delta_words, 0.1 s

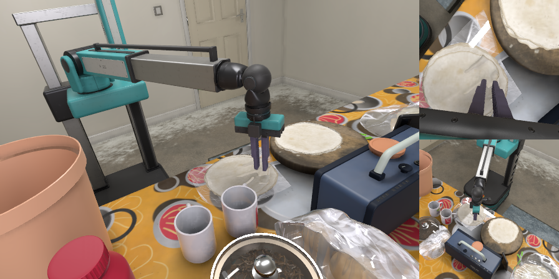R 100 461 614, 2 100 -1, 88 -2 -47, 15. Camera 1246, -6 50 87, 99 12 0

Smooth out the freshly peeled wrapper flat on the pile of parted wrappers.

R right 1 ccw 4
